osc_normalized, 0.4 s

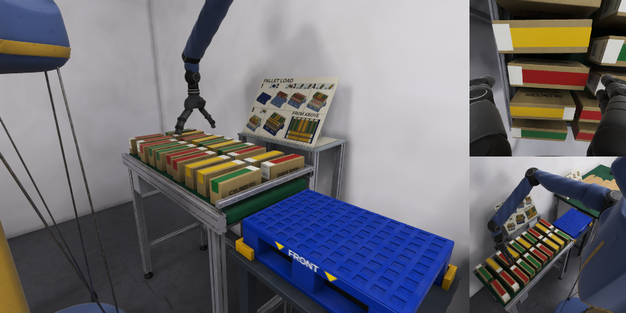R 784 -152 116, 1 -1 -100, -90 43 -1, 152, tips 0 -107 167, 15 106 168, -15 106 168. Base. Camera -343 -879 372, 87 39 -30, 41 -91 -2

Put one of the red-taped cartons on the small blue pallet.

[0.004, -0.001, -0.034, 0.000, 0.000, 0.000, -1.00, 0.000, 0.000, 0.000, 0.000, 0.000, 0.000, 0.000, 0.000, 0.000, 0.000, 0.000, 0.000]
